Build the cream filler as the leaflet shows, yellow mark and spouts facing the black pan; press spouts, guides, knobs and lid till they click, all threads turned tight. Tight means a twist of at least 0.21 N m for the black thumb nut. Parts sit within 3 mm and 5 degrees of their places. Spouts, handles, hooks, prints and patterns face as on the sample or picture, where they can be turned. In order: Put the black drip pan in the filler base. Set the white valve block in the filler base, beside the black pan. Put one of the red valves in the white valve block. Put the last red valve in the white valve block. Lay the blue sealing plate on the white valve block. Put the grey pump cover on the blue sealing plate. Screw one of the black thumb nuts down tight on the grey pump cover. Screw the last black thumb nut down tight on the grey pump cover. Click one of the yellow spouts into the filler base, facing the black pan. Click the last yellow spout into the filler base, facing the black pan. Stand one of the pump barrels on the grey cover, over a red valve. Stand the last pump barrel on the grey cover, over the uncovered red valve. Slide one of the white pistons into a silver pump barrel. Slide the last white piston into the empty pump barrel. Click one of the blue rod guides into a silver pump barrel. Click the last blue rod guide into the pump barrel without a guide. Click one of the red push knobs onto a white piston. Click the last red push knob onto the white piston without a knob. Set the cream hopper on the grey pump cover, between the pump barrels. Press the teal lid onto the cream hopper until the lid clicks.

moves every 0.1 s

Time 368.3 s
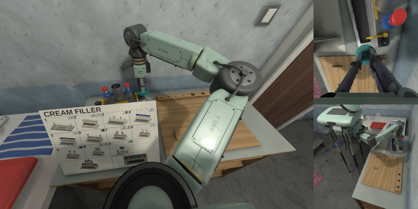C547 R478592365500600500487500599015e550546313 E493547

R453477511500493501500
R453477511500494501500
R455479510501494500500
R459480509501494500500
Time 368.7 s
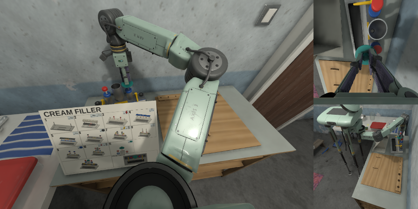C547 R458582370500600500478500597015e531542322 E493547

R465483508501495500500
R475488506500496500500
R482494504500496500500
R486504504
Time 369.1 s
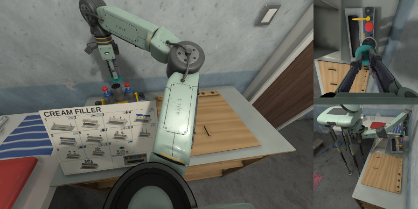C547 R446576373500600500471501596015e519540326 E493547

R486512504
R491514502
R497511501
R500506500
